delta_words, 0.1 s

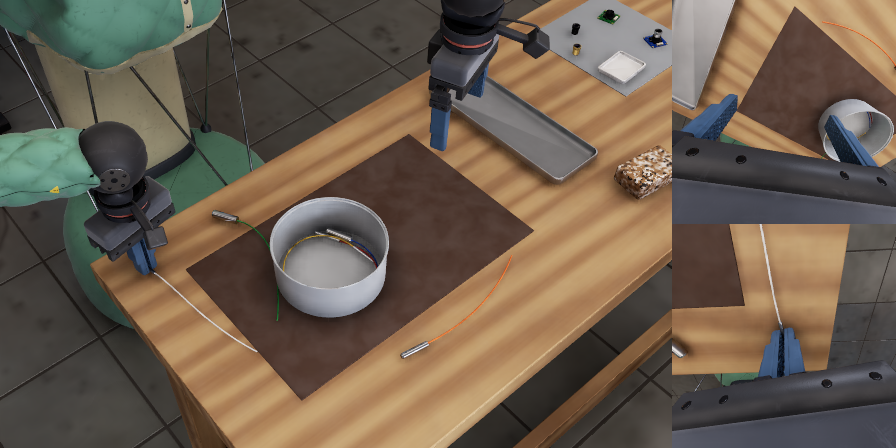R -289 912 714, 1 100 0, -64 0 -77, 4. L 149 743 829, 0 100 1, -50 1 -87, 110. Camera 922, -2 76 65, 100 2 0

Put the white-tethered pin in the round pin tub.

R up 17 tipright 1 close 4 L right 0
